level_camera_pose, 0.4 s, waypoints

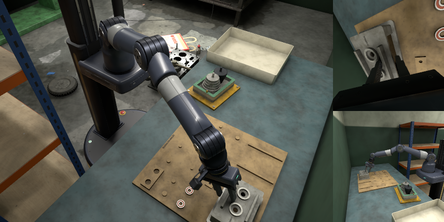R 190 737 329, 34 91 -23, -75 41 52, 37. Base. Camera 811, 0 73 68, 100 0 0
R548684332534591477425541552037 B500500500

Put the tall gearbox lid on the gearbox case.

R548684332533591477425540552000
